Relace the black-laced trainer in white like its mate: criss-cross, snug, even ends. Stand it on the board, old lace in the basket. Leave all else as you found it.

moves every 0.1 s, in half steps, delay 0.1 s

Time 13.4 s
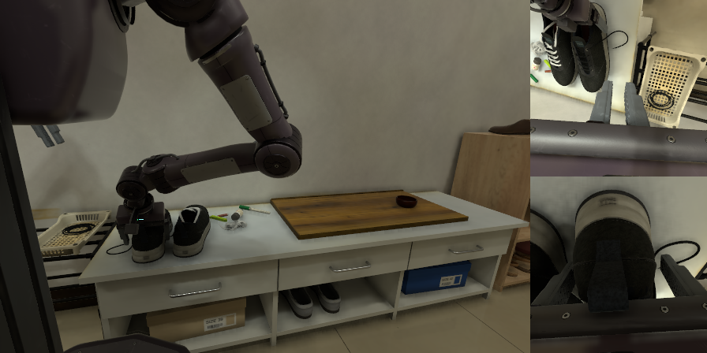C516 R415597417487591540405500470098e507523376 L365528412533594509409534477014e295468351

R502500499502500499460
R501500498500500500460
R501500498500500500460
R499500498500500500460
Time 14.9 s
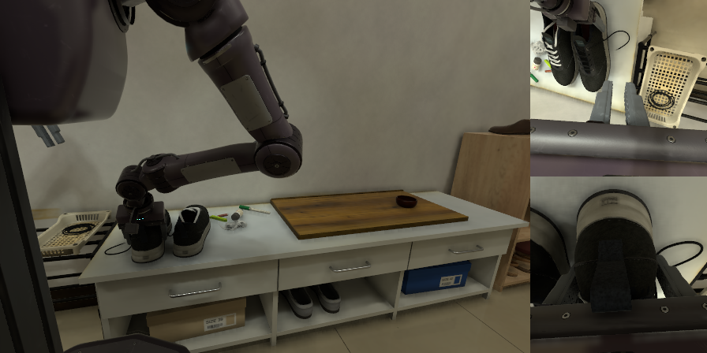C516 R415593417488591540405500469081e507524373 L366527414533594510409535477014e296467352

R489410499504486501500e489520464 L513486521505500503497e509482518
R484408503506480498500e472526456 L513486521506500500500e509484516
R481414508508476498500e454534449 L510488520506502500500e509484516
R486440515508472498500e460528462 L512490519505502503500e511486518
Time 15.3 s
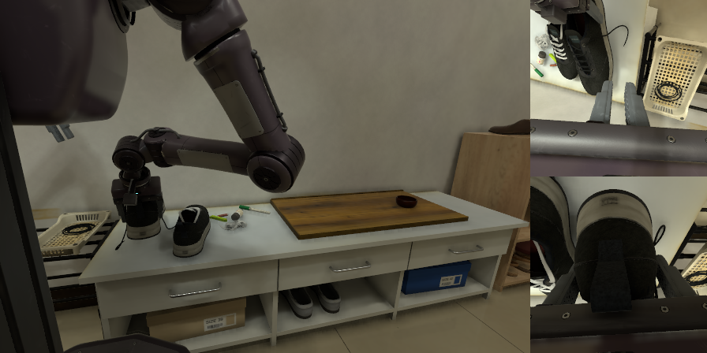C516 R413575417484590539409502458081e501531362 L369525419532594513408534479011e298463356

R491466517508470498500e475514486 L513486521505500503500e511484518
R494480516508468498500 L513486523507500502500e508482514
R494484516508466498500 L513488521507502502500e510480514
R494486516508466498500 L512488519504502501503e511486516
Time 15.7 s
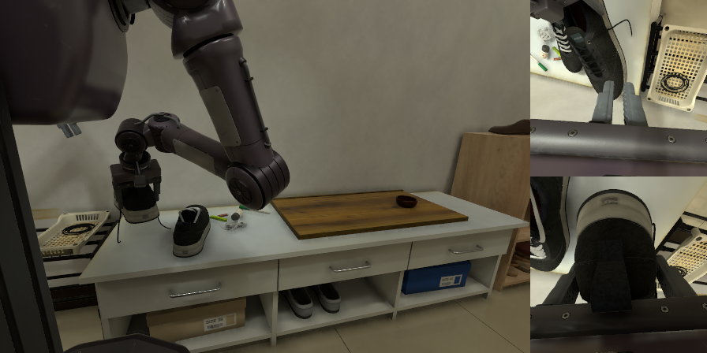C516 R411569420476589538422506437081e496533360 L371522424531594517408534482011e300459359

R494490516508468498500e507492525 L512488519504502501500e511486516
R497492518508466498500e512490528 L512492519507502502500
R497492518508466500500e511490530 L513496517507500502500
R495492518508466500500e511488532 L513500515504500501495
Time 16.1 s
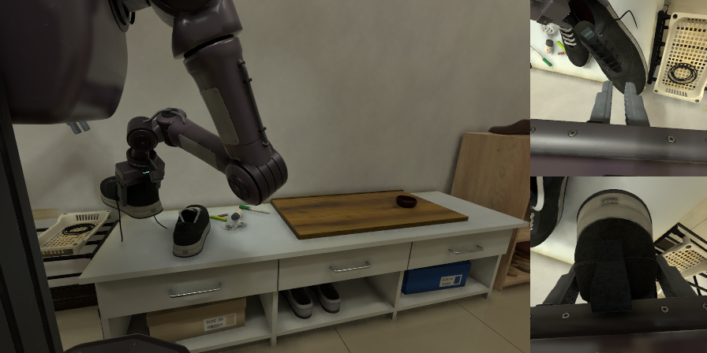C516 R410567424468588535442511419081e497532365 L374521428530593520407533484014e302457362

R495496520508466498500e510486533 L512506513
R495494520508466498500 L515518510502500501500
R497494520508468498500 L519530507
R497496518508466500500 L516536506
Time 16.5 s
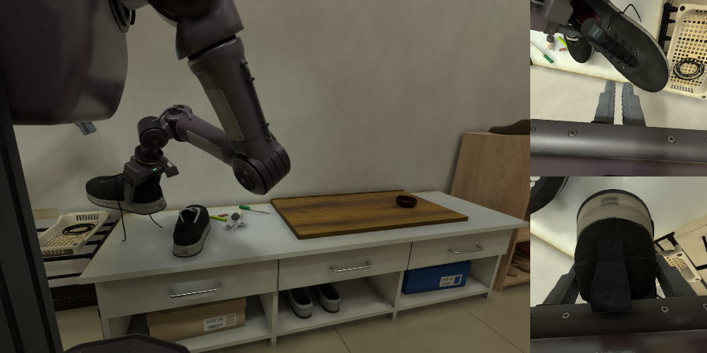C516 R408567429462588529467516407081e499529373 L377524432529593522407533485008e305459365

R495496518508466500500 L516538504
R495494520508466498500 L517540501
R495494520506466498500 L517540501
R497496520506468500500 L517538501
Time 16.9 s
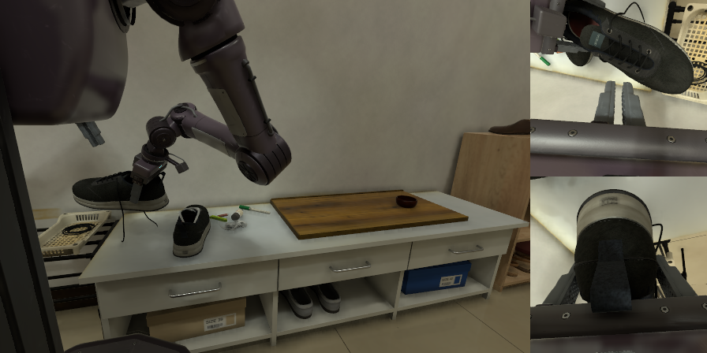C516 R407567433457587522493522403081e498526379 L381533433529593522407533485008e307463368

R497496518506468500500 L515538502
R497496518506466498500e494478537 L515540502e512514513
R497496518506468498500e500472542 L515538502
R499496511504482501500e502480527 L509522502
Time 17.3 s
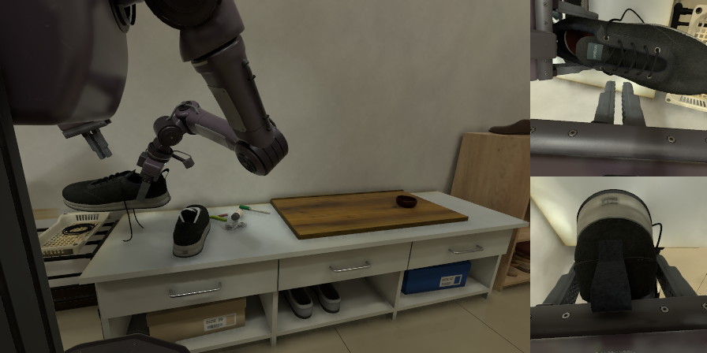C516 R407567438454588514520525405081e498521387 L384542434529593522407533485008e309467370

R501496502
hold
R501496498501500502500
hold
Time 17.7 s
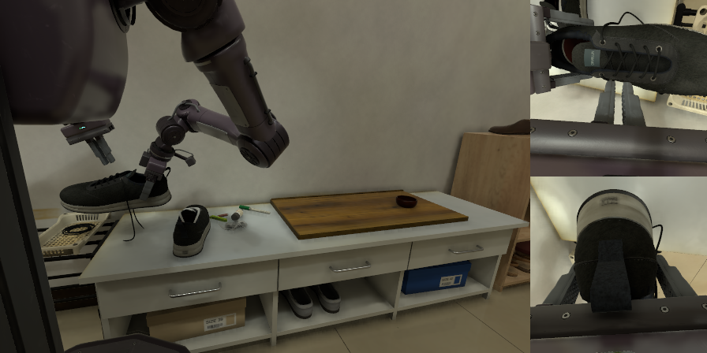C516 R407567438453587513524527407081e499520388 L385544434529593522407533485008e309467370

hold
hold
hold
hold
